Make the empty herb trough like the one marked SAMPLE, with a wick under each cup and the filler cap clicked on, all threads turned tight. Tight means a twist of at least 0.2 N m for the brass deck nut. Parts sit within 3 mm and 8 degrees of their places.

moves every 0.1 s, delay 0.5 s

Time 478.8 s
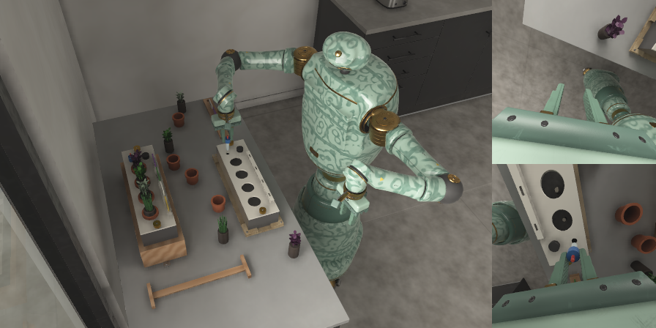C546 R482817590503600493406500466022e486771666 L584800477500600500454500589038e655761476

R500504502
hold
hold
R501507500
R501514500
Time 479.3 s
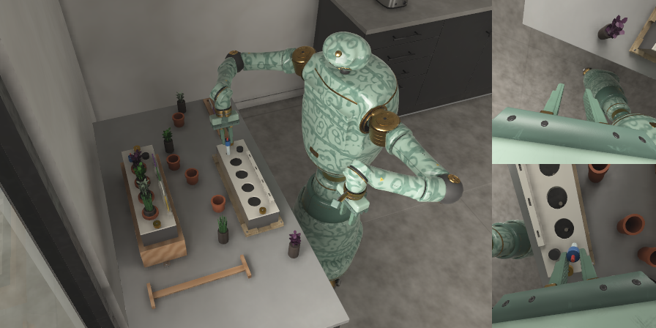C546 R482821589509596475406500466022e489778675 L584800477500600500454500589038e655761476

R500521500
R500527500
R500527500
R500526501
R501523501
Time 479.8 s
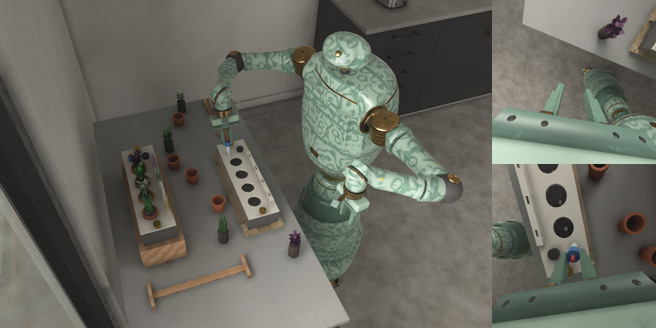C546 R482822590509596474406500466022e489778675 L584800478500600500454500589038e655760476

R501518500
R501516500
hold
hold
R501499500
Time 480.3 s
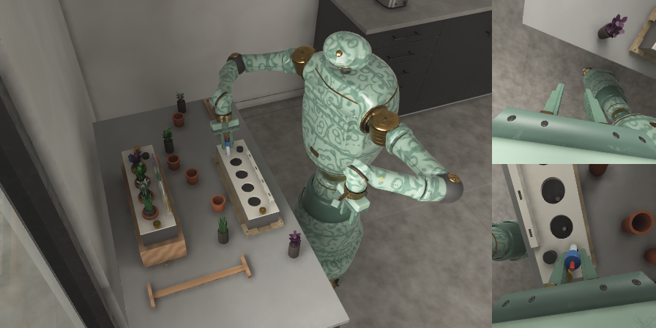C546 R482829590509596473406499466022e491782676 L585800478500600500454500589038e655761476

R500488501
R497477508501500500500
R495475521501500500500
R492482536502500500500
R488490547503500501500
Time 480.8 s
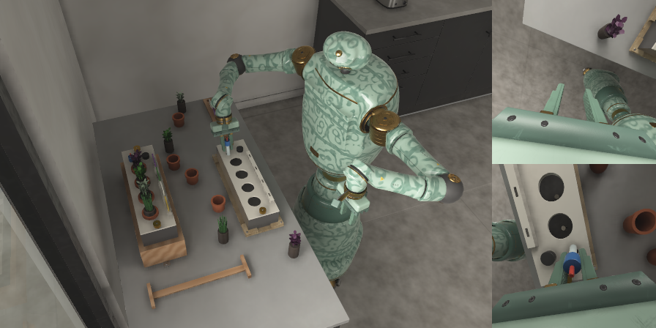C546 R482831590509596473406499466022e491782676 L585800478500600500454500589038e655761476

R487495553503500501500
R487497554503500501500
R487500553504500501500
R487501552504500501500
R486502553504500501500
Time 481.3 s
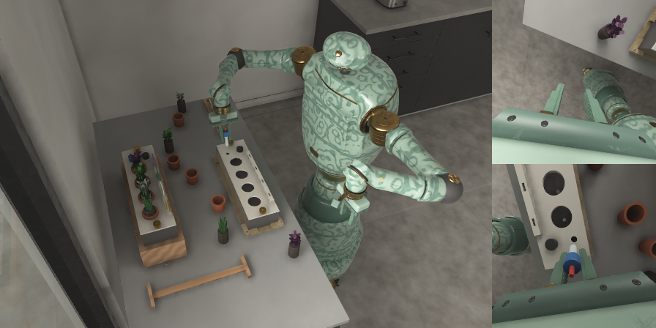C546 R480822598509597476406500466022e492776682 L584800477500600500454500589038e655761476

R486503554
R487504553503500500500
R487504553504500501500
R488505552504500501500
R487506553504500501500
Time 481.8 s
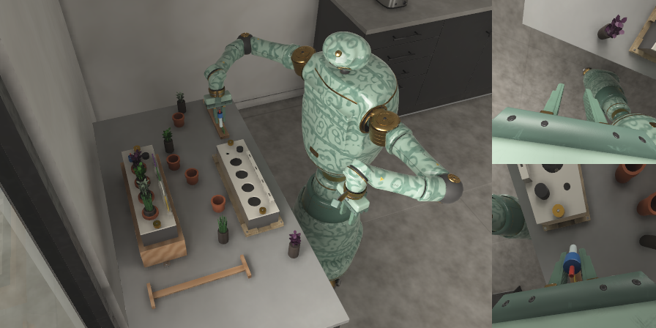C546 R472821626506598481406499466022e502770701 L584800478500600500454500589038e655761476

R487506553503500501500
R487507552503500501500
R487508552504500501500
R486509552504500502500
R487511551503500502500
